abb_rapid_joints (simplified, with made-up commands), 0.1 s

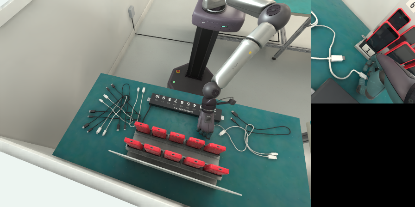R joints -42 86 -54 74 -55 -33 101, 711 147 1, 9 1 -100, 96 25 9, 11, tips 17 28 107, 18 65 108, 6 43 75, -10 40 66, -21 39 60. Torso joints 747. Base. Camera 985 17 754, -41 -21 -89, -35 93 -6
MoveAbsJ [-41.5,85.6,-53.9,74.1,-54.5,-33.3,100.6], v10, fine, tool0;
g_MoveTo 10.7;
Set_thumb [17.3,28.4,106.6];
Set_index [17.8,64.9,108.1];
Set_middle [6.5,43.4,74.5];
Set_ring [-9.7,40.2,66.5];
Set_little [-21.4,38.8,60.0];
Set_torso [746.7];
Set_base [0.0,0.0,0.0];

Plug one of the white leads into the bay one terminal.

MoveAbsJ [-41.4,85.9,-53.7,73.9,-54.3,-32.7,100.7], v20, fine, tool0;
g_MoveTo 10.2;
Set_thumb [17.3,28.6,106.7];
Set_index [17.8,65.0,108.2];
Set_middle [5.7,43.2,73.8];
Set_little [-21.2,38.8,60.1];
